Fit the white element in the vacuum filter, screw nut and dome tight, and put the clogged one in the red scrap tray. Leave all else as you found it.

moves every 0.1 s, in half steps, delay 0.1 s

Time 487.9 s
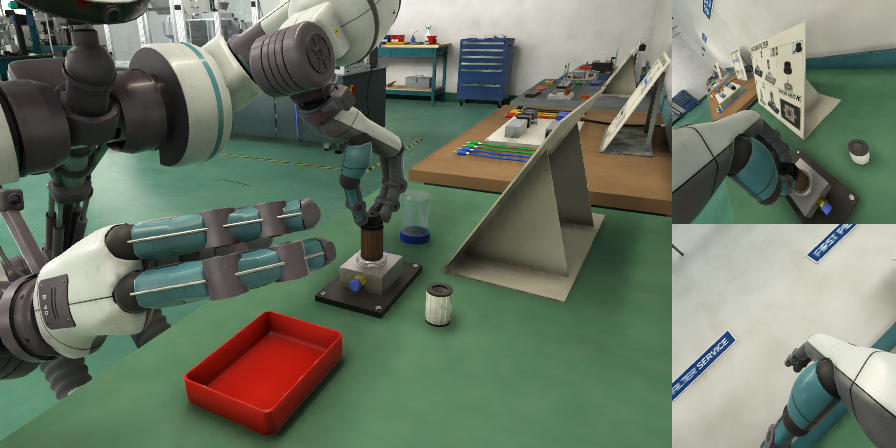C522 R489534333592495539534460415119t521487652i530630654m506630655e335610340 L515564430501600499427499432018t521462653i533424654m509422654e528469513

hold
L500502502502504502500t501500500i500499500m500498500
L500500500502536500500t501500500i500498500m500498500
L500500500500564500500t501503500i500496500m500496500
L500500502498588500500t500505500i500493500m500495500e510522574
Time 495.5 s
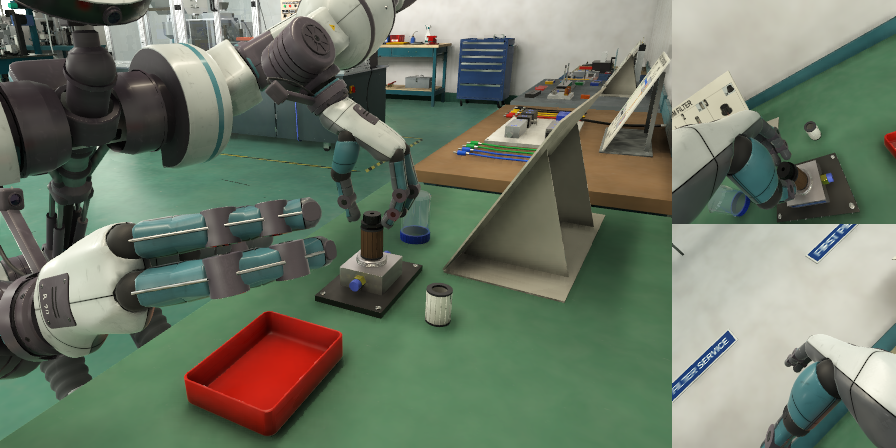C522 R489534334592495539534460415119t521487652i530630654m506630655e335610340 L515564430500600501406499533034t521469653i533415655m509415655e529480540

L502500500496592501500
L502498498494588501500
L502498500494584501500
L502500502497580503500
L502500500498576502500
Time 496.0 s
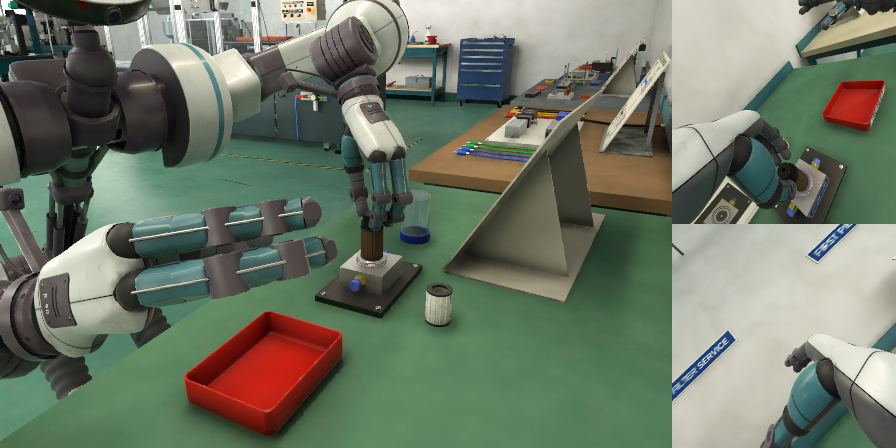C522 R489534334592495539534460415119t521487652i530630654m506630655e335610340 L515564430501600501457500590034t521469653i533415655m509415655e527500565

L502498498498574502500
L502498498497574503500
L502498498497574503500
L502500500498576502500
L502500498500576502500
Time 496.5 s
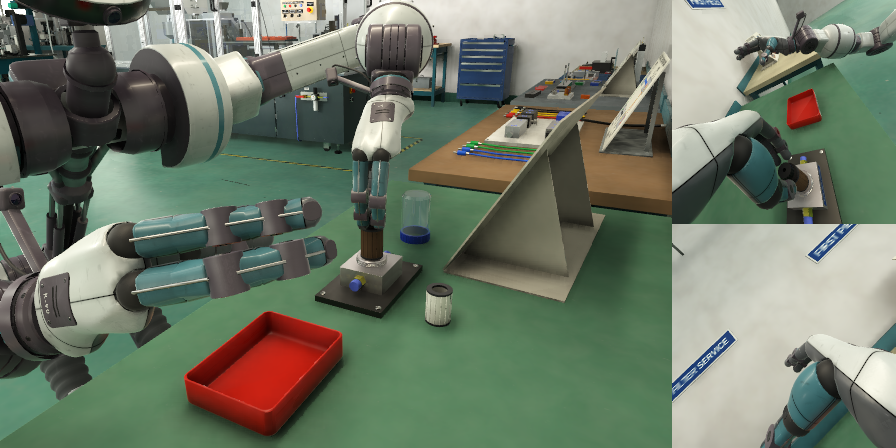C522 R490534334592495539534460415119t521487652i530630654m506630655e335610340 L515564430501600500521500598034t521469653i533415655m509415655e527506568

L502500498500580502500t500497500i500504500m500504500e528500449
L502500498500586502500t500495500i500506500m500506500
L502500498500586502500i500506500m500506500
L499500496500564502500t500496500i500506500m500506500
L497500497500534502500t500497501
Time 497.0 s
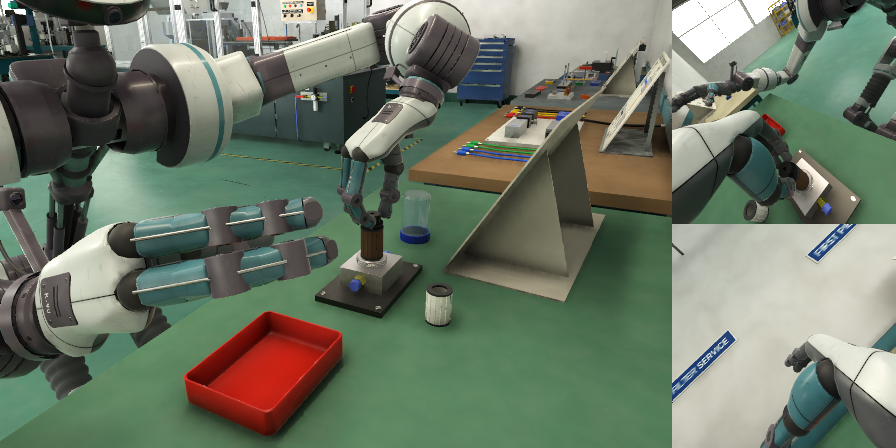C522 R490534334592495539534460415119t521487652i530630654m506630655e335610340 L516564430501600499580500560023t521465653i533421655m509421655e534505555

L498500500502498502500t500497500i500501499
L500500502502468502500t500499499i500502499
L501500504502440500500t501493498i500505499m500503499
L498498502500420500500t502489497i499508498m499506497
L498498502500416500500t502486496i499509497m499508496e472516568
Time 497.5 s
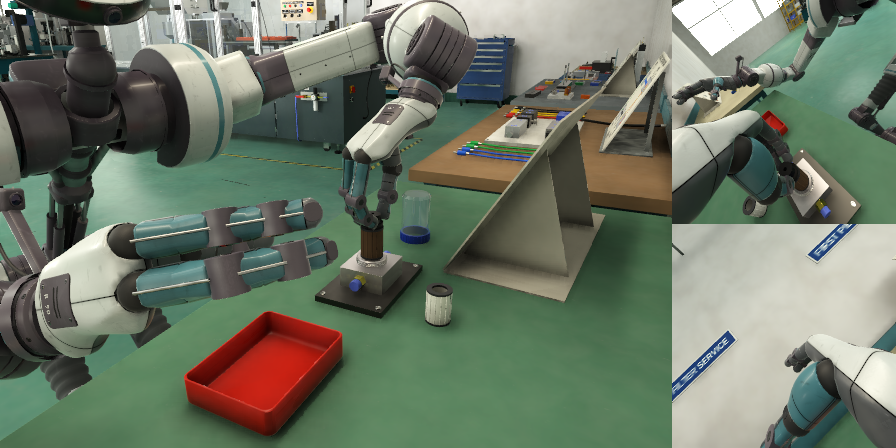C522 R490534334592495539534460415119t521487652i530630654m506630655e335610340 L516565430500600501566499575018t521462653i534424655m509424655e533505556

L498498502498420500500i499508498
L498500502498424498500t503486496m500508497
L497498503500426498500
L496498501500426500500
L496500501500426500500
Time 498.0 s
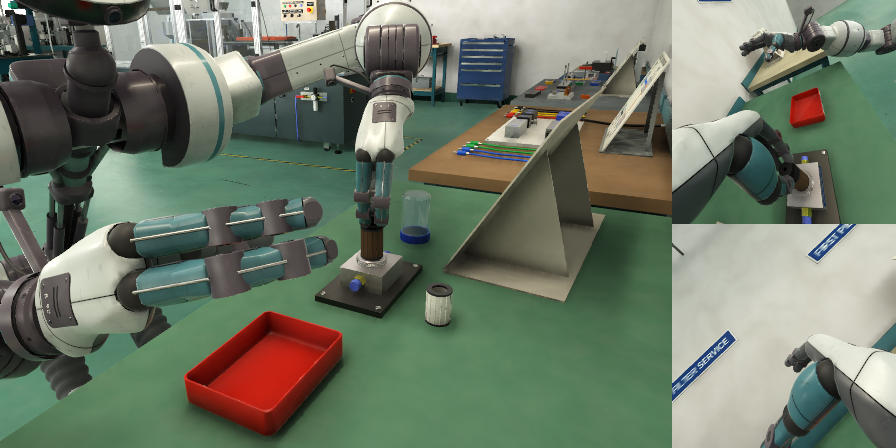C522 R490534334592495539534460415119t521487652i530630654m506630655e335610340 L516564430500600500509500600016t520462653i534425655m509425655e527506569

L496500501500426498500t504487497m500507497e496472491
L496500501502424498500t504488497
L496502501502422500500i499506498e509456457
L496502499502418500500t504489497e515446435
L496502499502414500500m499506497
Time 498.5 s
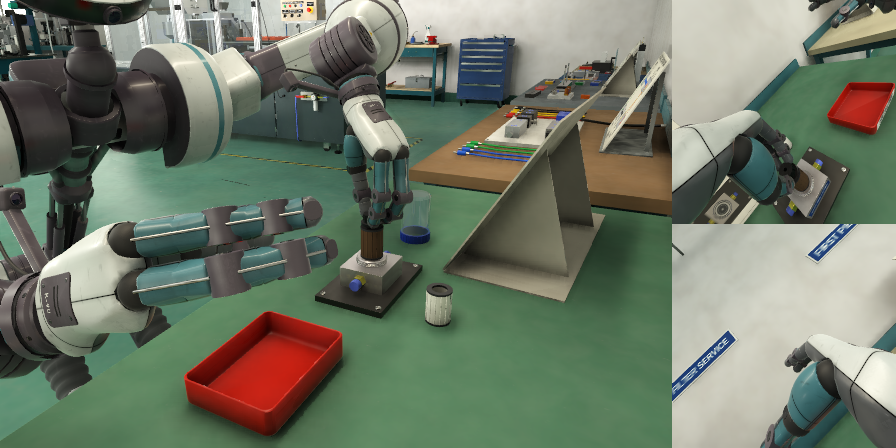C522 R490534334592495539534460415119t521487652i530630654m506630655e335610340 L516564430499600500440500580016t520462653i534425655m509425654e526498565

L494502499502410500500
L494502499504404499500e503400372
L496502499504398499500t504487497i498507498m500507498
L495502497504394499500t504486497i498508498
L495500497504390499500m500508497e486424350
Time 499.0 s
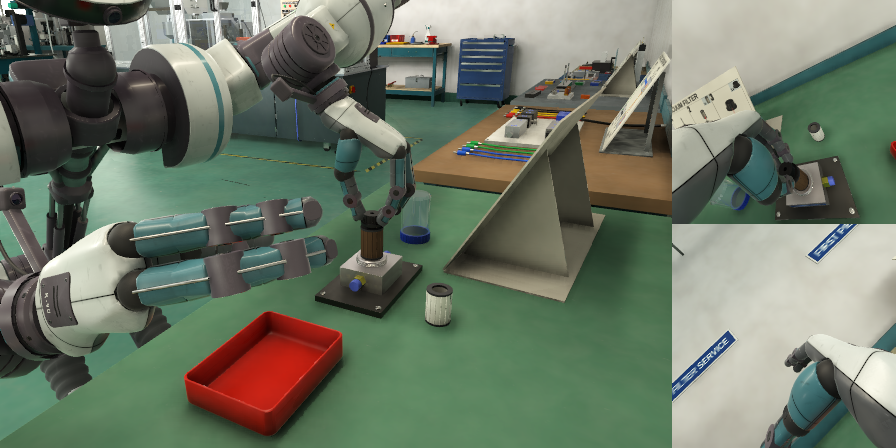C522 R490534334592495539534460415119t521487652i530630654m506630655e335611340 L515564431499600498400499509016t521462653i534425655m509425654e528478540

L497500497506386499500t504487497m500507497
L500500498506386499500t503490497m500506497e486460378
L500498498504408499500t503491498i499507498m500505498
L500496498504438499500t503492498
L500496498502468500500t503493498i499506498m500504498e498496472
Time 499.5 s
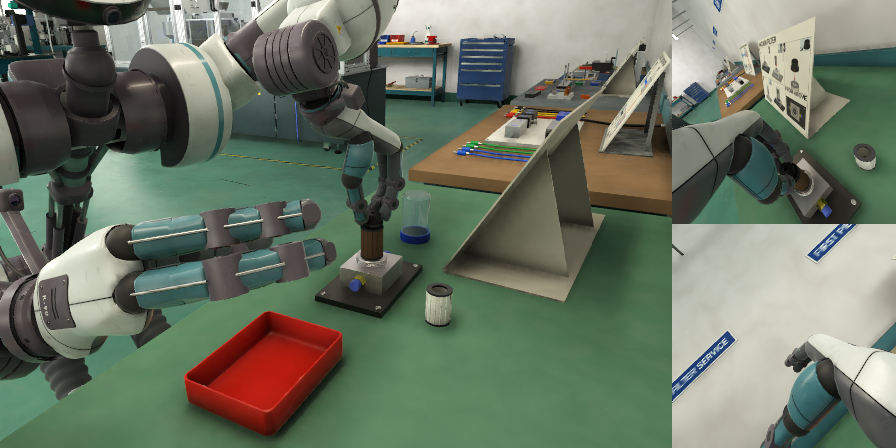C522 R489534333592495539534460415119t521487652i530630654m506630655e335610340 L515564431500600499431499428016t522462653i534424655m509425655e525465511

hold
Lt502493498
Lt502492498
Rt500501500i500499500m500499500 L500498498t502489497i498508497m500505498
Rt500504501i500496501m500496500 L500482500t502488497
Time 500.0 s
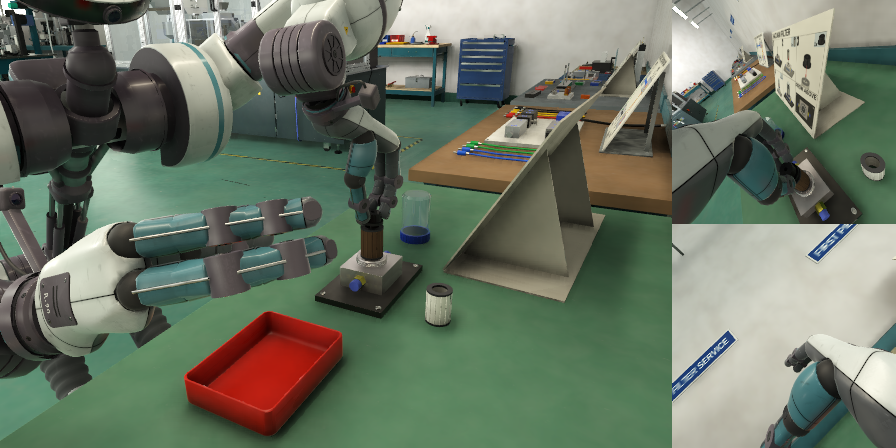C522 R489534334592495539534460415119t521487652i530629654m506630655e335610340 L515563431500600500437500422017t522462653i534424655m509426654e525464508

Rt500507501i500493501m500492500 L502460500t502487497
Rt500509501i500491501m500490500 L509438504500500498500t502486496i499509497m499506497
Rt500510500i500490500m500490500 L517430511498498492500t502490498i499508498m500502499e486482540
Rt500510500i500490500m500490500 L536434525494496483500t502491498
Rt500510500i500490500m500489500 L558446539488496474500t502489498
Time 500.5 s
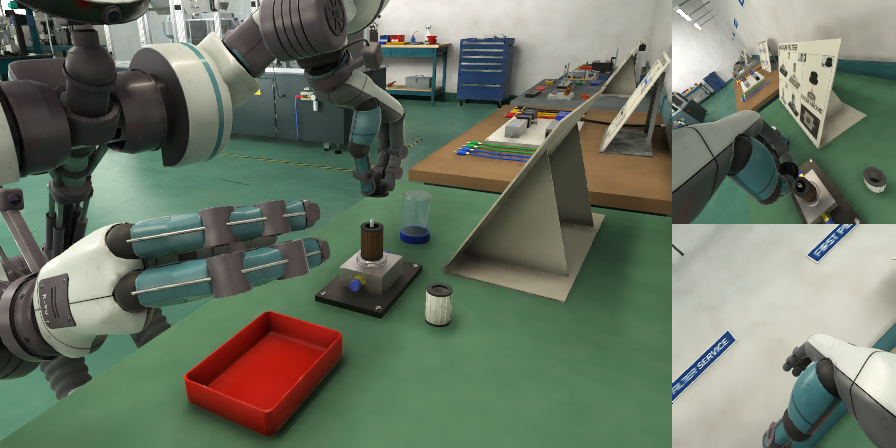C522 R489534334592495539534460415097t522499653i530616655m506617654e335610340 L517551432504600499438501422015t522462653i534424655m509428653e522461513

Rt500511500i500490500m500489500 L570454548487496468500t502487496i498509497m500502499
Rt500511500i500490500m500489500 L572456550486494466500t502486496i498510497m499503499e490506578
Rt500505500i500496500m500495500 L574458547486494466500e483500571
Rt500506500i500497500m500498500 L574460547486494466500e468484568
Rt500499500i500500499m500499500 L574458547488494466500
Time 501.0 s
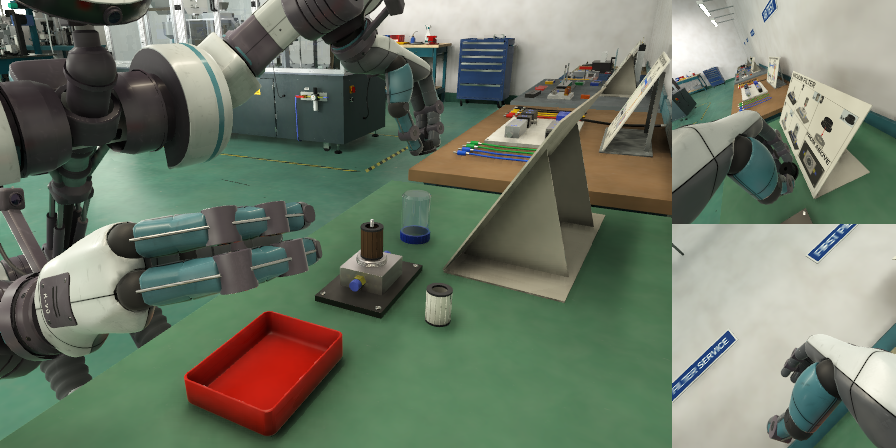C522 R490534334592495539534460415069t522513653i530603655m506603654e335610340 L536539443530595488443508418015t522461653i534424655m508428653e518460532

Rt500502500i500496500m500496500 L572458550488494464500
Ri500498500m500499500 L574460549486494464500
Rt501516498i500490499m500495499 L576462549486494464500
Rt500501500i500498500m500498500 L574462547486494466500
Rt499499500i500501500 L571462546488494466500
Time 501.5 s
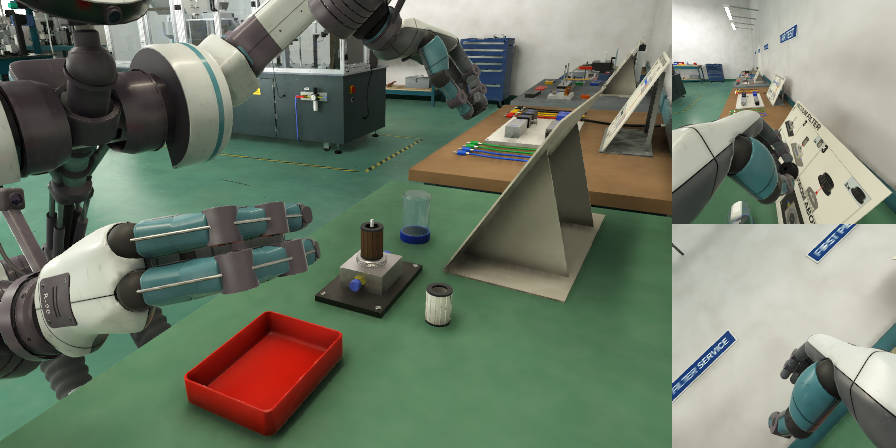C522 R490534334592495539534460415054t522522653i530595654m506598654e335610340 L556527456557580480450514414014t522461653i534424655m508428653e513462550

L558468539490494472500
L543478528493496479500
L523490513495498487500
L509496504
Lt502488497m501502500
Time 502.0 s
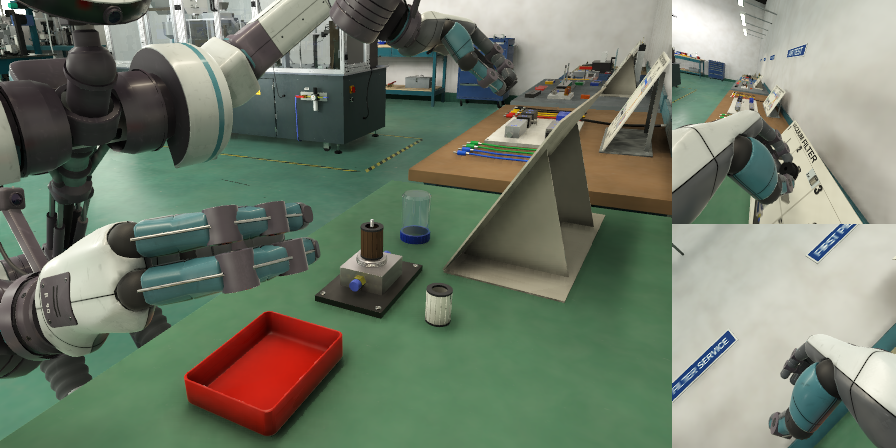C522 R490534334592495539534460415060t521518653i530598654m506598655e335610340 L568521463570567476455516412014t522461653i534424655m508428653e513468560

Lt502491498i499509497m501500500
hold
hold
R503498503
R506496509500498500500
